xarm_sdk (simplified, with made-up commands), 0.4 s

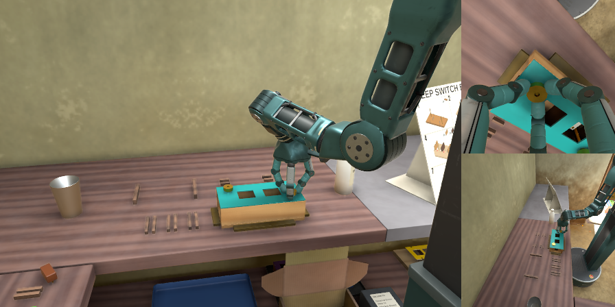R 387 66 78, 0 -1 -100, -3 100 -1, 20, tips 0 -20 152, 16 9 152, -15 9 152. Base. Camera -357 434 534, 89 -25 -39, -28 -96 -3
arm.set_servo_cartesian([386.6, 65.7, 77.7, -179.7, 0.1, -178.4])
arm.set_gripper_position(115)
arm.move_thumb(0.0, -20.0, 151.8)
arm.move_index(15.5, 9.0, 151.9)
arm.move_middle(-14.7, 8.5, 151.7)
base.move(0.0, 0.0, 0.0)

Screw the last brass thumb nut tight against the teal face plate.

arm.set_servo_cartesian([387.4, 64.6, 78.8, -179.9, 0.1, -178.7])
arm.set_gripper_position(152)
arm.move_thumb(0.0, -24.2, 151.4)
arm.move_index(18.7, 10.9, 151.2)
arm.move_middle(-18.0, 10.5, 151.1)
